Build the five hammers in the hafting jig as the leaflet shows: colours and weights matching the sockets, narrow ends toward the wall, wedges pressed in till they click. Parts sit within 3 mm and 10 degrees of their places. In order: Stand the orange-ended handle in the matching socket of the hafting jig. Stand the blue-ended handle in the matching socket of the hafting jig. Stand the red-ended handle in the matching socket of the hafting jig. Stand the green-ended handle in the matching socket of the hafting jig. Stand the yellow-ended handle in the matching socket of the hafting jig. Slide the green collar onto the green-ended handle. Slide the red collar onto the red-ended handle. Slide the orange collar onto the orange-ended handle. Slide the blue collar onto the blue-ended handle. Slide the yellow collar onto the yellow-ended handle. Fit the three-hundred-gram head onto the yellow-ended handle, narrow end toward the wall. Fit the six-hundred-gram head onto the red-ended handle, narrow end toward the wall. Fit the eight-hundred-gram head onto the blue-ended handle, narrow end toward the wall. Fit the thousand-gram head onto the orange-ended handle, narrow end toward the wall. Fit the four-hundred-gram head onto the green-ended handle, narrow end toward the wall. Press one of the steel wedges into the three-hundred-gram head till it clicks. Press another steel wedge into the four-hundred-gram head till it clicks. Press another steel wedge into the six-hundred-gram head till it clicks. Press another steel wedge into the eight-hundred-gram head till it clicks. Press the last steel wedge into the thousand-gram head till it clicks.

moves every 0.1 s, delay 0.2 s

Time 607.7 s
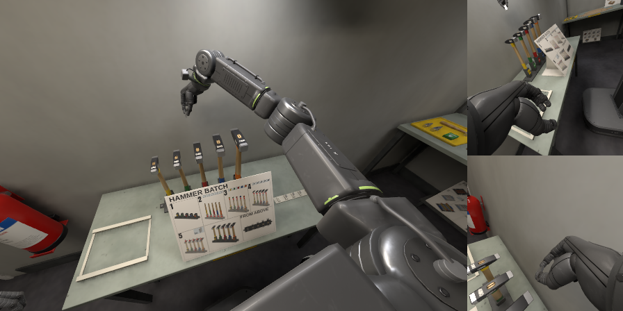C544 R456570384479593471436509576003t513528604i513549605m505538553r492535547l482535543e536548332 L372628250531592477449496414023t513479605i520442605m505443605r492466555l482467549e381553186 E475544

R450547454510518488500
R458551456513518488500
R465551459515517489500e455511478
R476544468514513492500e463507480 Le501503501
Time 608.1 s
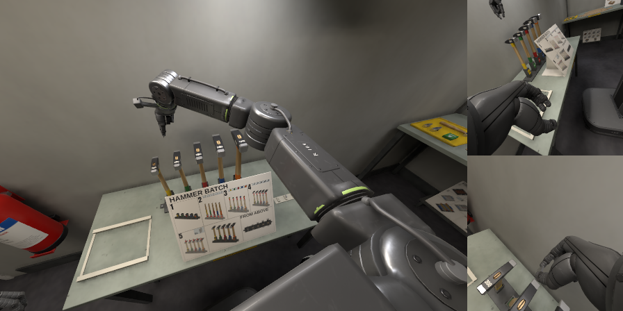C544 R435584370489597481453512588003t513528604i513549605m505538553r492535547l482535543e521549329 L372628250531592477449496414023t513479605i520442605m505443605r492466555l482467549e381553186 E475544

R485533477512509495500e473505484
R494518488507505497500
hold
hold
